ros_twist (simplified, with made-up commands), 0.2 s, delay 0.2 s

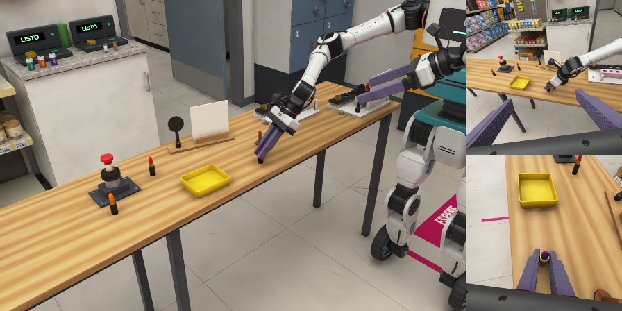R 690 -371 840, 59 -19 -79, -31 -95 0, 19. L 574 -57 1130, 32 -80 -50, -93 -37 0, 128. Base. Camera 1482 499 1531, -53 -68 -51, -78 63 -4

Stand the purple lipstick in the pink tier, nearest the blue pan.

right_twist: {linear: {x: -0.002, y: 0.001, z: 0.100}, angular: {x: 0.00, y: 0.00, z: 0.00}}
right_gripper: {position: 0.014}
left_twist: {linear: {x: 0.000, y: 0.000, z: 0.000}, angular: {x: 0.00, y: 0.00, z: 0.00}}
left_gripper: {position: 0.128}
cmd_vel: {linear: {x: 0.000, y: 0.000}, angular: {z: 0.00}}
